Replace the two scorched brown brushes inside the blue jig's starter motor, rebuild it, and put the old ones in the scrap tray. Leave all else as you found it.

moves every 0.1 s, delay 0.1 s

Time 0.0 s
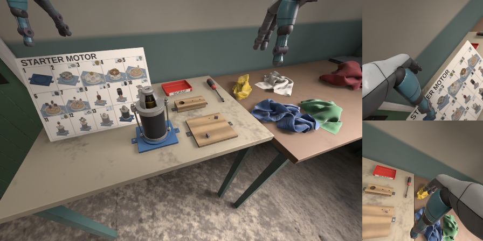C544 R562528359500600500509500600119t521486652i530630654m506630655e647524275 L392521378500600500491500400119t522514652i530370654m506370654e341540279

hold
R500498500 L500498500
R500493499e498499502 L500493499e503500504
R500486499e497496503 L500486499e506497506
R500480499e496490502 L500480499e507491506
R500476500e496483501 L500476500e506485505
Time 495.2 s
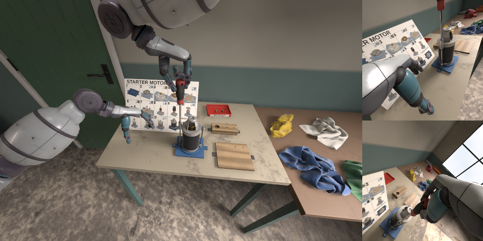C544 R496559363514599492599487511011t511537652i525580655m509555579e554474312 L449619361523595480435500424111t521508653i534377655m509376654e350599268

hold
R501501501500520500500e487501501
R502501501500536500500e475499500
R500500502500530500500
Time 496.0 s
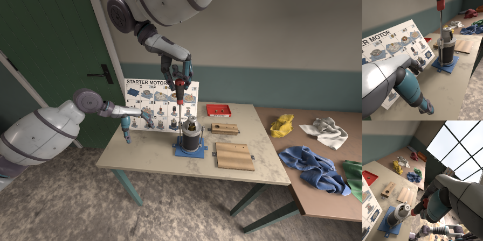C544 R496559363510599487596487477011t511537652i525580655m509555579e548474312 L449619361523595480434500424111t521508653i534377655m509376654e350599267

hold
R499497501500497500500
R500493501500495500500
R500489500500496500500
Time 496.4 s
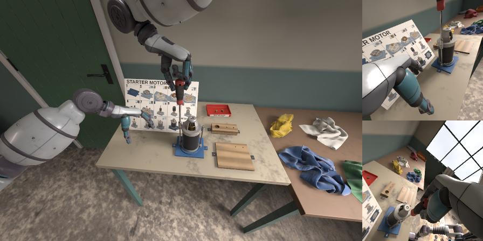C544 R496559363510599487596487477011t512537652i525580655m509555579e548474312 L449619361523595480435500424111t521508653i534377655m509376654e350599267

R500487499500495500500
R499491499500477500500e507486490
R499496499500456500500e518480485
R499498497500445500500e531478482
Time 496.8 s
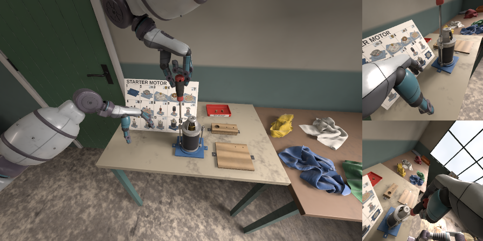C544 R496555363512599489599487492011t513536652i525580655m509555579e549470310 L449619361523595480434500424111t521508653i534377655m509376654e350599267

R499499496500442500500
R500500496500442500500e561501493
R501501497500442501500e572510494
R502502498500442501500
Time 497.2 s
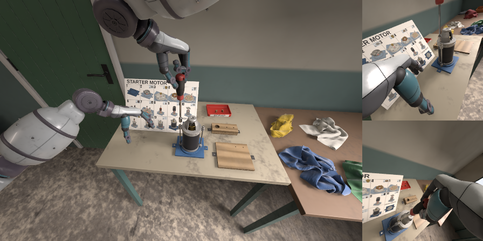C544 R496554363518598500575486565011t513536652i525580655m509555579e566465305 L449619361524595480435500424111t521508653i534377655m509376654e351599268

R502501497500441501500e578514482
R501501495499441501500e582522480
R502501495499443501500t507529491e580531480
R503501497500449502500e569534482
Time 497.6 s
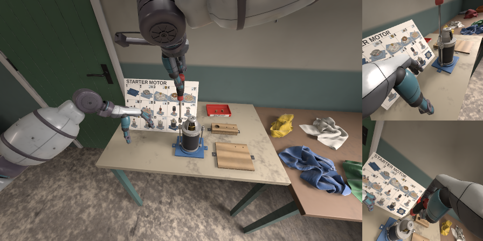C544 R496555362511598513494488599011t513536652i525580655m509555579e603474298 L449619361524595480435500424111t521508653i534377655m509376654e350599267

R504502499500455502500
R503501499499459502500
R502502499498464501500e533527491
R501501499499467501500
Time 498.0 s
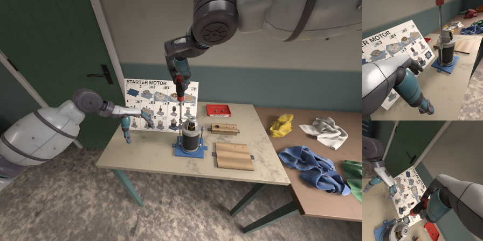C544 R496556361502599517442488581011t512536652i525580655m509555579e617484294 L449619361523595480435500424111t521508653i534377655m509376654e350599267

R501500500499469502500
R501501500499469502500e519546508
R502501501499469501500
R503502501498469501500
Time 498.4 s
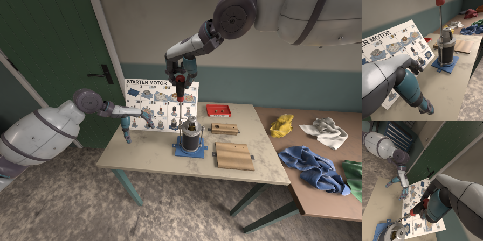C544 R496555361494599516411487543011t512536652i525580655m509555579e627501295 L449619361523595480435500424111t521508653i534377655m509376654e350599268

R502500500498469501500
R500501499499476501500
R499501499499487501500
hold
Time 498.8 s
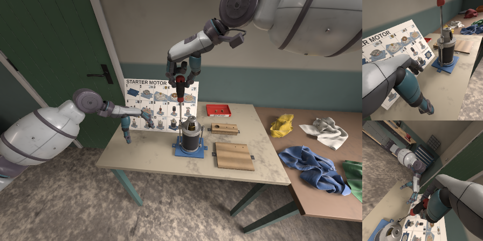C544 R497555361488599512401487508011t512536652i525580655m509555579e627513300 L449619361523595480435500424111t521508653i534377655m509376654e350599267

hold
hold
R500500500
hold
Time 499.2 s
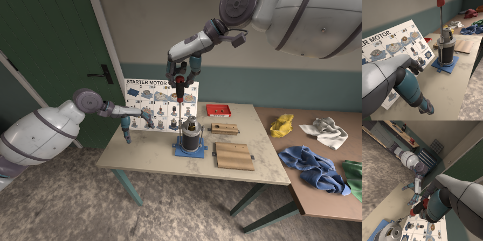C544 R497555361487599511401487507011t512536652i525580655m509555579e627514300 L449619361523595480435500424111t521508653i534377655m509376654e350599268

hold
hold
hold
R501499500
hold
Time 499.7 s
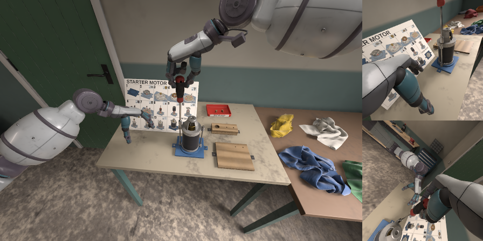C544 R497555361487599511401487507011t512536652i525580655m509555579e627514300 L449619361523595480435500424111t521508653i534377655m509376654e350599267

R501500500
hold
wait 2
R499500500501500500500
R499502501
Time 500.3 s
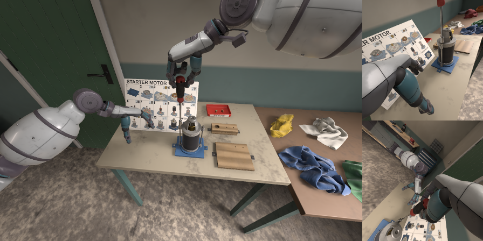C544 R497555361487599511401487507011t512536652i525580655m509555579e627514300 L449619361523595480435500424111t521508653i534377655m509376654e350599267

R499503500
R500505500
R500505500
R500504500
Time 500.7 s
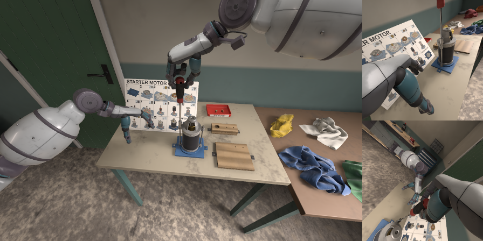C544 R497557361488599512401487507011t512536652i525580655m509555579e627514300 L449619361523595480435500424111t521508653i534377655m509376654e350599267

R500501500
hold
Rt507529491
R500499500500502500500
R500500500500512500500e504485493
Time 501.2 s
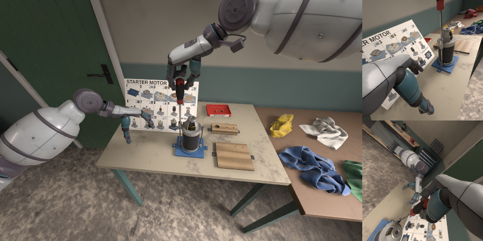C544 R497558361487599512401487507011t512536652i525580655m509555579e627515300 L449619361523595480435500424111t521508653i534377655m509376654e350599267

R499501500500524500500
R499500499501527501500e501462485
R499501499501517501500
hold
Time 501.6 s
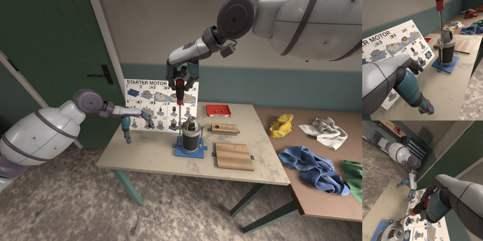C544 R497559361490599514406486532011t510536652i525580655m509555579e628506297 L449620361523595480434500424111t521508653i534377655m509376654e350599268

hold
hold
hold
R500500499500512499500
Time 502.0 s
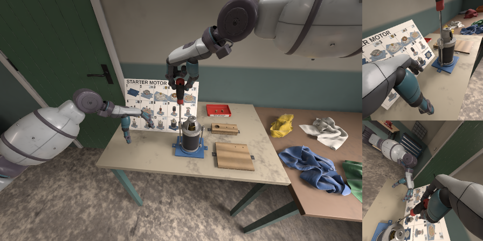C544 R497558361490598515408485537011t510536652i525580655m509555579e628504295 L449619361523595480435500424111t521508653i534377655m509376654e350599267

R499500500500524499500
R498500500501528499500e490475497
R498500500501518500500
R500500501501508500500
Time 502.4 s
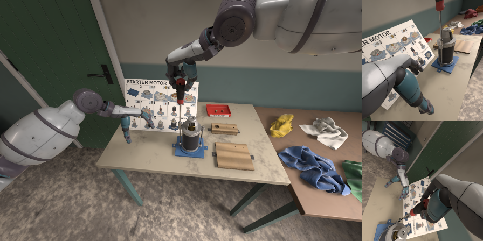C544 R497559361495599516420486558011t510536652i525580655m509555579e626496294 L449619361523595480434500424111t521508653i534377655m509376654e350599268

hold
hold
R499501499500514499500t511529492e495508509
R498500500500529499500e488517519
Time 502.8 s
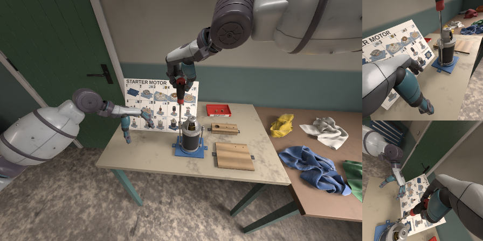C544 R497558361496598517425486564011t509536652i525579655m509555579e625496295 L449619361523595480435500424111t521508653i534377655m509376654e350598267

R497500501501528500500
R498500502501515500500
hold
hold
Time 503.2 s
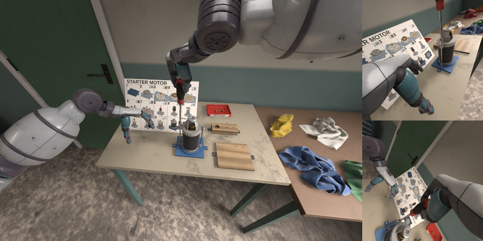C544 R496559362501598517447486584010t509536652i525579655m509555579e622499299 L449619361523595480435500424111t521508653i534377655m509376654e351599267

R501500500501503500500
R499500501500518500500t512529491
R498500502500531500500e469482515
R497499501501526499500
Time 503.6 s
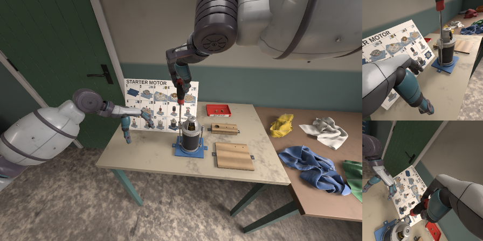C544 R496559362503599517455486588011t509536652i525579655m509555579e619498301 L449619361523595480435500424111t521508653i534377655m509376654e350599268

hold
hold
hold
R501500501500513500500
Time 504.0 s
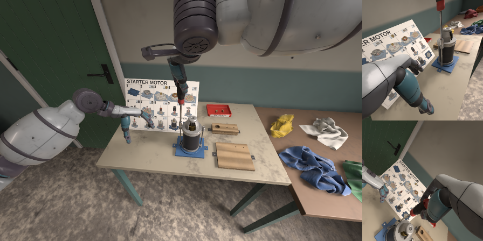C544 R496559362507598516476486596010t509536652i525579655m509555579e612494304 L449619361523595480435500424111t521508653i534377655m509376654e351599267

R498500501500524500500t513529491e472487512
R496499501501520500500
hold
hold
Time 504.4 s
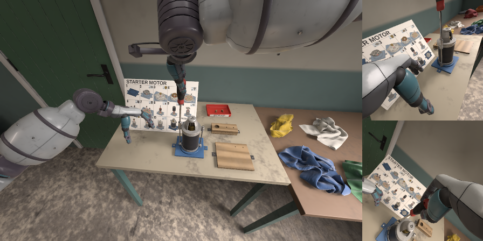C544 R496559362510599514497486599010t509537652i525579655m509555579e605491307 L449619361523595480434500424111t521508653i534377655m509376654e351599268

hold
R501500501500513500500
R499500501501523500500e470489510
R496499501501519499500t514529491
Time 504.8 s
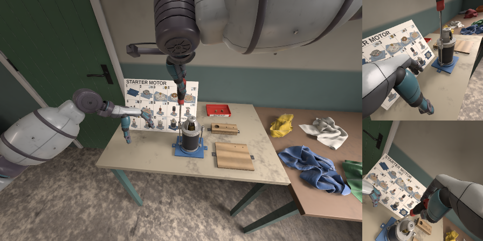C544 R496559362511599512509487599010t509537652i525579655m509555579e598489309 L449619361523595480434500424111t521508653i534377655m509376654e350599268

R498499500501509499500
R501499500
hold
R502499500500503500500t516529492i502474491
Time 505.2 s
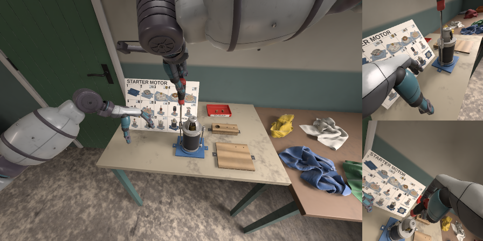C544 R496559362513598512520486597010t508537652i525579655m509555579e596488310 L449619361523595480435500424111t521508653i534377655m509376654e351599267

R499500501500513500500
R498500502500523499500
R498500501500519499500t518530491i503475491
R500499500500510499500
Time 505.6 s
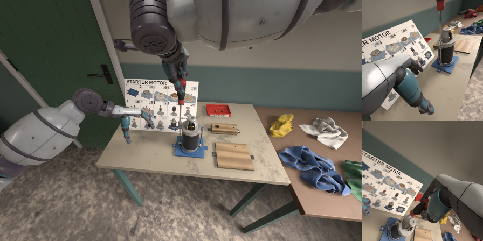C544 R496559363514599509534486593010t506535652i525577654m509555579e591488312 L449619361523595480434500424111t521508653i534377655m509376654e350599268

Re495496500
Rt523531491i502479492
hold
R499499500500500500500
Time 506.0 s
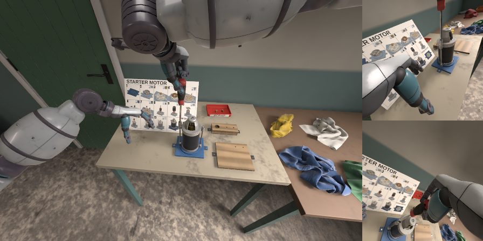C544 R496559362515598508541486590010t505535651i526576654m509555579e588487313 L449619361523595480434500424111t521508653i534377655m509376654e350599267

R500499500500493500500t524531491
R501499499500485500500
R503499498500481500500e524503491
R502499498500482500500
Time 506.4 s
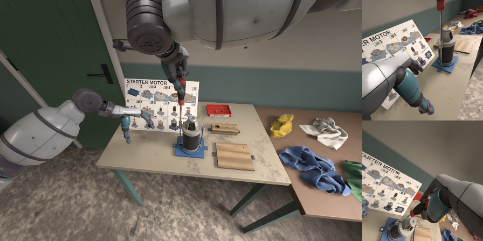C544 R496559363515598510531486594010t508536652i526578655m509555579e592488312 L449619361524595480435500424111t521508653i534377655m509376654e351599267

R501499500500489500500
hold
Ri502474491
hold
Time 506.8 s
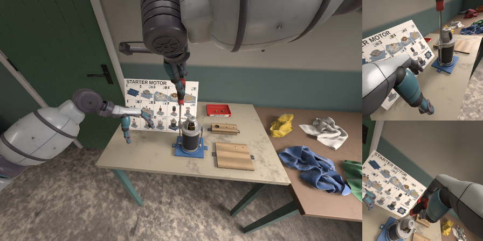C544 R496559362513598512514486598011t512536652i525580655m509555579e598489309 L449619361523595480435500424111t521508653i534377655m509376654e350599267

Rt517528492i502477492
Rt516521495i501483495
Rt516517496i500487496
R500500500499501500500t515514497i500490497
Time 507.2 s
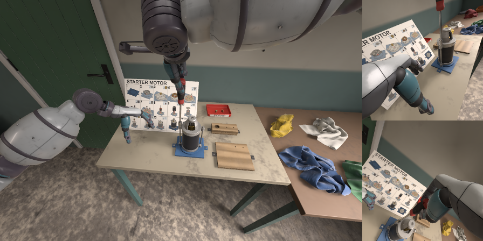C544 R496559362513598512513486598012t512536652i524580655m509555579e598489309 L449619361523595480435500424111t521508653i534377655m509376654e350599268

R500500500497501500500t514512498i500492498
R501499501496501500500t513510499i500493498
R501499501496502501500t511509499i499494499
R501500501497502501500i499495499
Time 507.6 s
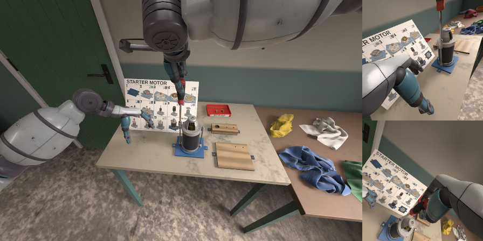C544 R496559362513599508513490599013t513534653i524580655m509555579e599489309 L449619361523595480435500424111t521508653i534377655m509376654e350599267

Rt510509499i500496499m500500501
Ri500496499m500500502
Rt509508499m500499503
Ri499496499m500499503
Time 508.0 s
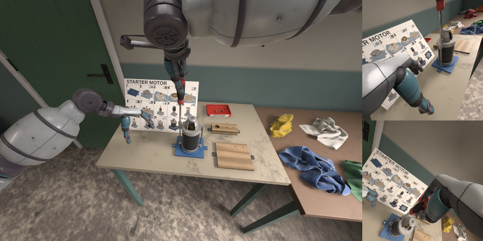C544 R497558362512599506514492599014t515534653i524581655m509555580e599490310 L449619361523595480434500424111t521508653i534377655m509376654e350599267

Rt508508499m500500503
Rt508510499i500494499
Rt508518496i501487496
Rt509527492i503478493
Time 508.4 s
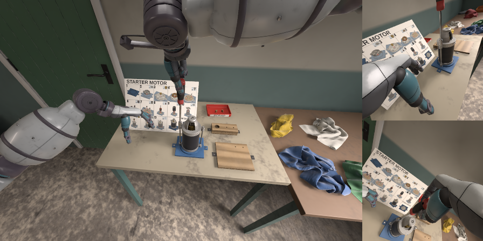C544 R497559362512599506514492599013t514534653i524580655m509555584e599490310 L449619361523595480435500424111t521508653i534377655m509376654e350599267

Rt509530491i503475492m500500498
R500499500i503475492m500500496
R500497500t509528491
R500494500
R500489500
R500485499e501490495
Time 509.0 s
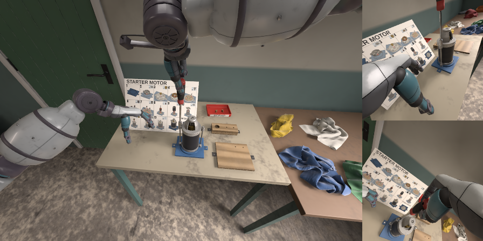C544 R496558362512599506514493599012t514535653i524580655m509555580e599490309 L449619361523595480435500424111t521508653i534377655m509376654e350599267

R500484499
Ri504475491m500501499
hold
hold
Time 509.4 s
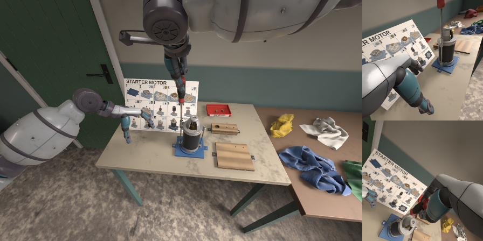C544 R497557362512599506514493599013t513534653i524580655m509556579e599488308 L449619361523595480434500424111t521508653i534377655m509376654e350599267

hold
R499491498
hold
hold
R499493498
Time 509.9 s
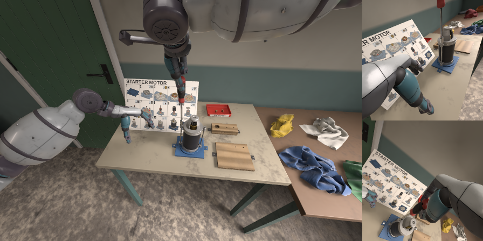C544 R497556362512599506514492599013t513534653i524580655m509556579e599488308 L449619361523595480435500424111t521508653i534377655m509376654e350599267

R499495498
R499497498
R499498498
R499498498
